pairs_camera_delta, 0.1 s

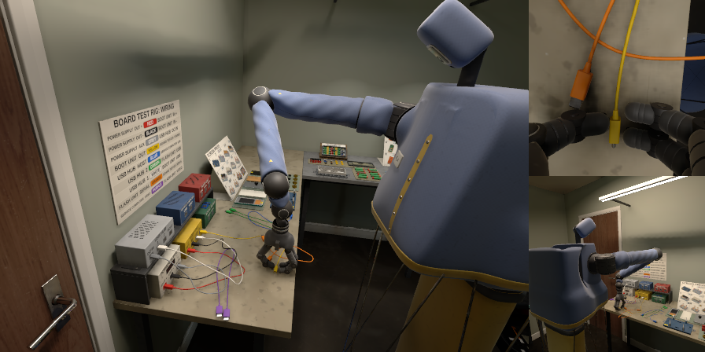R 47 357 1064, -5 92 39, 97 14 -19, 15, tips 0 -20 159, 15 17 160, -15 18 160. Base. Camera 739, 5 -92 -38

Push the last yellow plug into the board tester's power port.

position x=-1 y=+1 z=+0 rotation rx=+0.0 ry=+0.0 rz=+0.1 grip=+1 thumb thumb_x=+0 thumb_y=+0 thumb_z=+0 index index_x=+0 index_y=+0 index_z=+0 middle middle_x=+0 middle_y=+0 middle_z=-1 | base forward=+0 left=+0 turn_left=+0.0
